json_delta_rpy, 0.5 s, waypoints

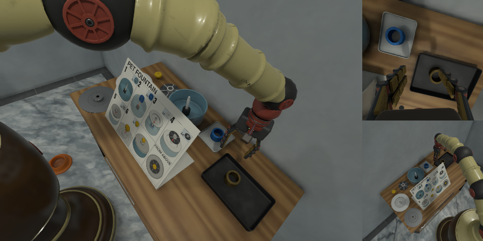R 604 -565 136, -1 0 -100, 0 -100 0, 78. Base. Camera 190 -510 687, 56 25 -79, 54 -83 12

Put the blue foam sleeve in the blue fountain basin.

{"arm": {"position": {"x": 80.8, "y": 76.2, "z": -20.1}, "rotation": {"roll": 0.3, "pitch": 0.0, "yaw": 0.0}}, "base": {"forward": 0.3, "left": 0.0, "turn_left": 0.0}}
